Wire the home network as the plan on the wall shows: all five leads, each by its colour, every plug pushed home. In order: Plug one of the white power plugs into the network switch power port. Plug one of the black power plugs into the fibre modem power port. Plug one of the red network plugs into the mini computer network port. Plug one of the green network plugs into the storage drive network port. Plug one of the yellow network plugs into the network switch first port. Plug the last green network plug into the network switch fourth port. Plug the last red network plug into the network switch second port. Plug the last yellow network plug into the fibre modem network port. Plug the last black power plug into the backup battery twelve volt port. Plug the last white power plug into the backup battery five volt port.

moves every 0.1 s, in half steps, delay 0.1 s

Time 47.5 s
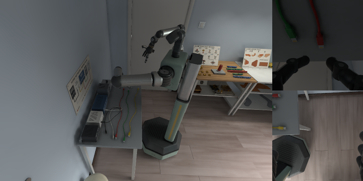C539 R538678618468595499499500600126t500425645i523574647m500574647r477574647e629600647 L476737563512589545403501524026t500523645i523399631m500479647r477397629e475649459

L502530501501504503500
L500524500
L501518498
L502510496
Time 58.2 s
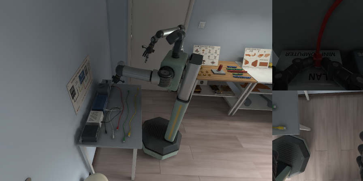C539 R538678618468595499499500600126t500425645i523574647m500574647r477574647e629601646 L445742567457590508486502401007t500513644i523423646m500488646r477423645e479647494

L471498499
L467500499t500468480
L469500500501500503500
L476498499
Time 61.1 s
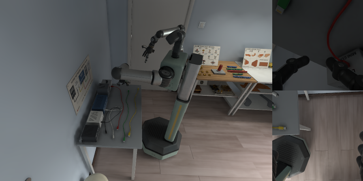C539 R538678618468595499499501600126t500425645i523574647m500574647r477574647e629601647 L470733561476589538417500445026t500523645i523398629m500479646r477399630e475637467

L531502489500536500500
L532502490500536500500
L531502489500536500500e501496485
L533504488500536500500e501494485
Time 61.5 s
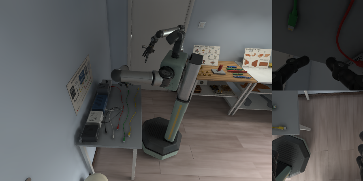C539 R538678618468595499499500600126t500425645i523574647m500574647r477574647e629601647 L477733560486589543405500469026t500523645i523398629m500479646r477399630e475638461

L533504488502536501500
L533506488502536501500
L533510488500536500500
L532516490500536500500
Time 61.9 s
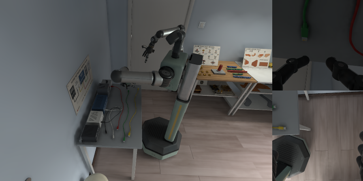C539 R538678618468595499499500600126t500425645i523574647m500574647r477574647e629601646 L484735558497589546400499496026t500523645i523398629m500479646r477399630e475638458

L530524491500534500500
L520534492500528500500
L511540497500522500500
L504534497e499518511
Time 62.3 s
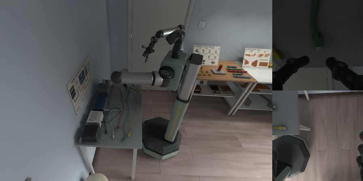C539 R538678618468595499499500600126t500425645i523574647m500574647r477574647e629601646 L490740556508589545402499521026t500523645i523398629m500479646r477399630e475641458

L501526498e498508508
L501514498502500501500e500508504
hold
hold
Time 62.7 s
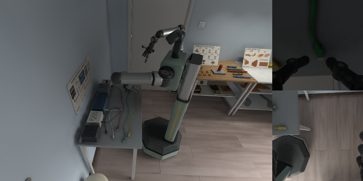C539 R538678618468595499499500600126t500425645i523574647m500574647r477574647e629601646 L491746556510589544403498525026t500523645i523398629m500479646r477399630e475643460

L500496500500500500500
hold
Lt500498500m500501500
L501506498t500497499m500504499r500499499
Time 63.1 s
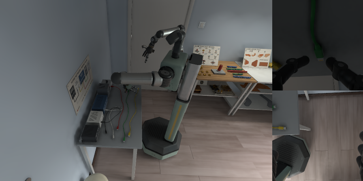C539 R538678618468595499499500600126t500425645i523574647m500574647r477574647e629601646 L491746556510589544403498525026t500523645i523398629m500479646r477399630e475644460

L501512498500498500500t500488496i500502502m500518494r500501501
L501514498t500499500i500500499m500501500r500499499
L500514500t500491497i500501501m500511496r500500499
L501514498t500504502i500498498m500492503r500498498
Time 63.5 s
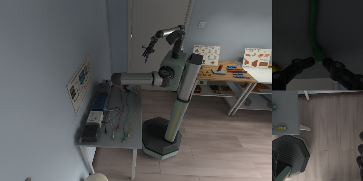C539 R538678618468595499499500600126t500425645i523574647m500574647r477574647e629601646 L491748556510589544403498525010t500516643i523399630m500489644r477399631e474645460

L501510498r500496497
L502506496t500506502m500491503r500497498
Lr500497497
Lm500499501r500499499
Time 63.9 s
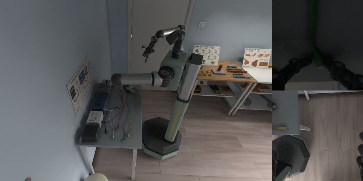C539 R538678618468595499499500600126t500425645i523574647m500574647r477574647e629601646 L491751556510589544403498525019t500519644i523399631m500482646r477398630e474647461

Lr500498498
Lt500500501i500498498m500501500r500498498
Lt500496500m500504500
Lm500505500
Lt500495500m500505500
L503502499t500495500m500505500
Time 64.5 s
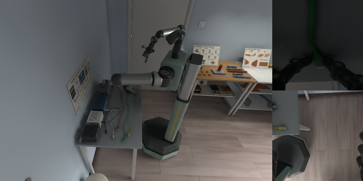C539 R538678618468595499499500600126t500425645i523574647m500574647r477574647e629601646 L491751556510589544403498525016t500518645i523400631m500484647r477400631e474647461

Lt500495500m500505500
Lt500493497i500498498m500512495r500498498
Lt500479490i500501500m500531483r500501501
L503498499t500467480i500504503m500546466r500504503
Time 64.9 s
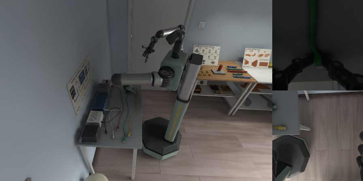C539 R538678618468595499499500600126t500425645i523574647m500574647r477574647e629601646 L491751556510589545403498525011t500516645i523400631m500487647r477400631e474647461

L504482497500494500500t500465478i500506505m500547462r500506505
L501462498500488500500i500506505r500507505
L496454495499478502500t500471483i500505504m500542470r500507505
L492458494499468502500t500476488i500506504m500536478r500507505
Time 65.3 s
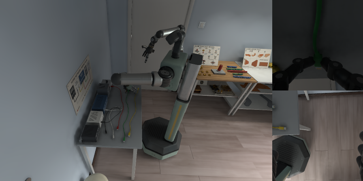C539 R538678618468595499499500600126t500425645i523574647m500574647r477574647e629601646 L491747557508589545402499520007t500514644i523407637m500489646r477406636e475645460

L485468490502462501500t500482492i500506504m500528485r500507504e501482489
L479478485500462500500i500503502r500506504e501488489
L475486483500464500500t500479490m500533481r500503502e501494489
L475490483500462500500m500532482r500503501
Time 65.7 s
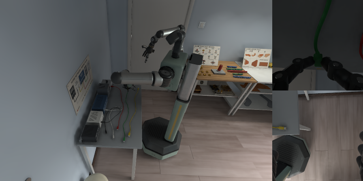C539 R538678618468595499499500600126t500425645i523574647m500574647r477574647e629601646 L487740554496589545400498494008t500514644i523413641m500488646r477414642e475641457

L475492483500462500500t500483493m500525487r500500499
L475492483499462502500i500499499r500500499
L475494483499462502500r500503501
L476496485500464500500t500483492r500506503
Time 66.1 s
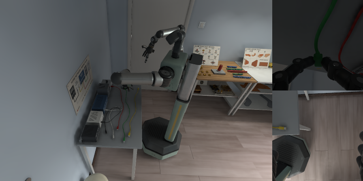C539 R538678618468595499499500600126t500425645i523574647m500574647r477574647e629601646 L482738551483589542406498466008t500515645i523413641m500488646r477416642e475640455

L476498485500464500500i500503501r500506503
L475498483499462502500
L477498484499462502500i500505502e502494519
L476498485500462500500t500481491i500505503m500528485e501494521
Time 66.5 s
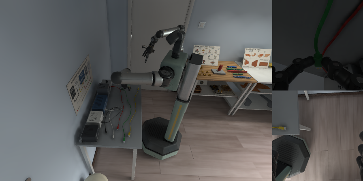C539 R538678618468595499499500600126t500425645i523574647m500574647r477574647e629601646 L476738547472589536419498442008t500515645i523415642m500488646r477422645e475641457

L474498484500462500500i500506503e499496524
L474498484499462502500t500483492m500525487e501500525
L473496486499464502500i500502501e500498527
L472500484500462500500i500501500e499498529
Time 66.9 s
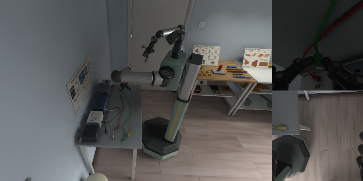C539 R538678618468595499499500600126t500425645i523574647m500574647r477574647e629601646 L470738544463589527438498421008t500515645i523421645m500488646r477422645e475640462

L471500483500462500500
L470502484500462500500
L469504486500462500500
L465506484499464502500
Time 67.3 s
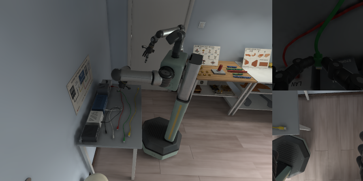C539 R538678618468595499499500600126t500425645i523574647m500574647r477574647e629601647 L464738540458589516462499407008t500515645i523422645m500488646r477422645e474640467

L462512487499472502500
L461514489500482500500
L466514492
L475512492500498500500
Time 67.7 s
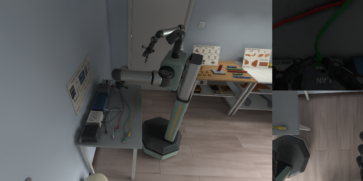C539 R538678618468595499499500600126t500425645i523574647m500574647r477574647e629601647 L455741538455589506483498401008t500515645i523422645m500488646r477422645e474642470

L488506496
L496500498
L501498498
hold
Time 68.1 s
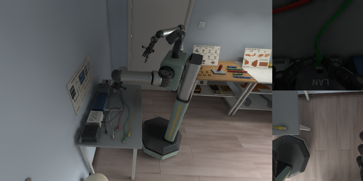C539 R538678618468595499499500600126t500425645i523574647m500574647r477574647e629601647 L451742537455589506484498401008t500515645i523422645m500488646r477422645e474643469

hold
L495498497503500499500
L488498496504498500500
L486496497505498498500
L487496498505500498500
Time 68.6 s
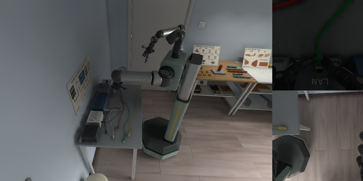C539 R538678618468595499499500600126t500425645i523574647m500574647r477574647e629601647 L450742537455589507485500401008t500515645i523422645m500488646r477422645e474643467

L486498497
L486498497
L487498498502498501500
L488498501
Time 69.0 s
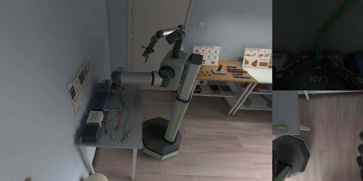C539 R538678618468595499499500600126t500425645i523574647m500574647r477574647e629601647 L447742536456589509485502401008t500515645i523422645m500488646r477422645e474643465

L494500499
L496498498t500481491m500527485
Lt500478488m500532481
Lt500474486m500537477
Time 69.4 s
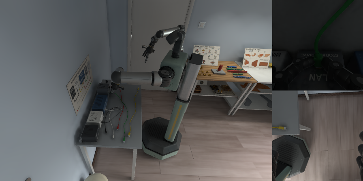C539 R538678618468595499499500600126t500425645i523574647m500574647r477574647e629601647 L446742537455589509485502401008t500514645i523422645m500488646r477422645e474643464

Lt500472483m500540472
L498498499500500500500t500468480m500546465
L491498500t500467478m500547462
L485498499t500467479
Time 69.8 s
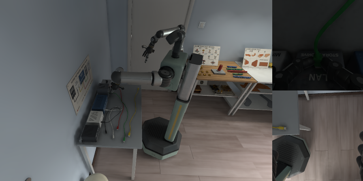C539 R538678618468595499499500600126t500425645i523574647m500574647r477574647e629601647 L445742536456589509485502401007t500513644i523422645m500488646r477422645e474643464

L478498500e500494504
L473500500
L470498501502502501500
L466498501
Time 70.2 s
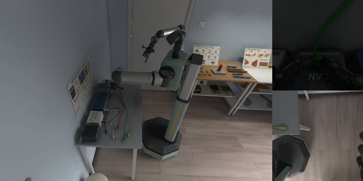C539 R538678618468595499499500600126t500425645i523574647m500574647r477574647e629601646 L444742537456590509485502401007t500513643i523422645m500488646r477422645e474643465

hold
hold
hold
L482498500
L489498499500498504500t500475486m500539474
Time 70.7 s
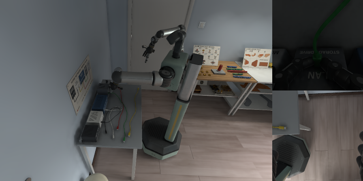C539 R538678618468595499499500600126t500425645i523574647m500574647r477574647e629601646 L443742536457590510483503401007t500513643i523422645m500488646r477422645e474643464

L494498499t500491496m500515494
L498498499t500501500m500501500
L498498499m500501500
L499496497m500500499
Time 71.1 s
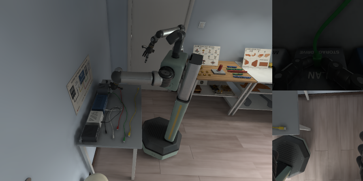C539 R537678618468595499499500600126t500425645i523574647m500574647r477574647e629601646 L443742536456589509484502401010t500514644i523422645m500487647r477422645e474643464

L511484497501500498500t500500499
L525468495502502496500t500502499m500498499
L543456500501512498500t500504500m500497500
L554454505500522500500t500505501i500489494m500495500r500489494
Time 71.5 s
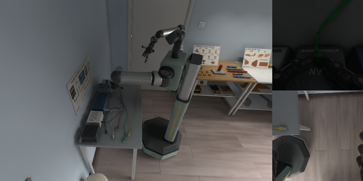C539 R537678618468595499499500600126t500425645i523574647m500574647r477574647e629601647 L445739536457590510483503401011t500515643i523422645m500486646r477422645e474641462

L557466516499530502500i500483491r500484491
L557482525499534502500t500504501i500484490m500497500r500484490e501488503
L555494528500536500500t500504501i500486490m500497500r500486490e500492509
L553498527500536500500i500491493r500490492
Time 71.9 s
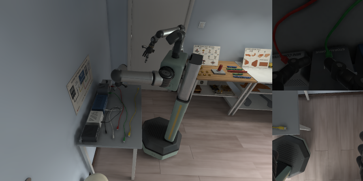C539 R538678618468595499499500600126t500425645i523574647m500574647r477574647e629601647 L457732540459589519463503407021t500519644i523407637m500481646r477408638e475637460

L552498522500536500500i500493495
L553498520502536501500r500496497
L550500517502536501500i500499499
L548500516499536502500
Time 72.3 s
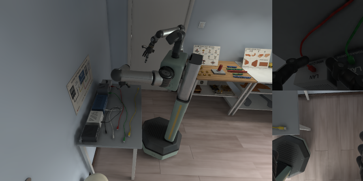C539 R538678618468595499499500600126t500425645i523574647m500574647r477574647e629601646 L468732546465589529440502420025t500522644i523398630m500479646r477398630e475637460

L548502516500536500500i500498498
L550502517500538500500e500504496
L546502515502536501500
L546500515502536501500
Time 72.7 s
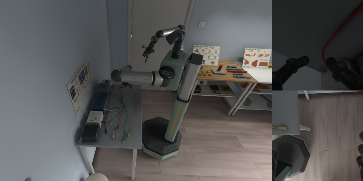C539 R538678618468595499499500600126t500425645i523574647m500574647r477574647e629601647 L479733551474589537420501440026t500522645i523399631m500479646r477397629e475638460

L549502514500536500500e500500504
L548500516500536500500
L548500516501536503500
L548502516502536501500
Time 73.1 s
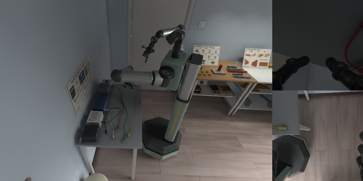C539 R538678618468595499499500600126t500425645i523574647m500574647r477574647e629601647 L489733555484589543407501463026t500522645i523399631m500479646r477397629e475638461

L548502516500536500500
L550502517500536500500
L552502518500536500500
L553502519500536500500e501500530
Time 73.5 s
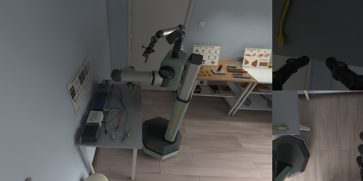C539 R538678618468595499499500600126t500425645i523574647m500574647r477574647e629601647 L499734559495589546401500490026t500522645i523399631m500479646r477397629e474639464

L553502519501538503500e501498532
L555504519502536501500e502502535
L558514519500536500500
L554524517500534500500
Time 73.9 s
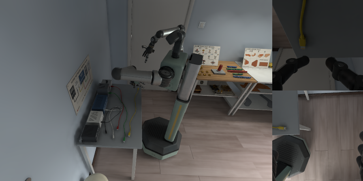C539 R538678618468595499499500600126t500425645i523574647m500574647r477574647e629601646 L511735564506589545401498517026t500522645i523399631m500479646r477397629e475640471

L537536510500526500500
L516542504500516500500
L505538498500508500500
L501526498
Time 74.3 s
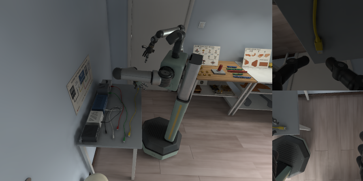C539 R538678618468595499499500600126t500425645i523574647m500574647r477574647e629601646 L519742567515589543407498536026t500522645i523399631m500479646r477397629e475645477

L501514498
L501504498
hold
hold
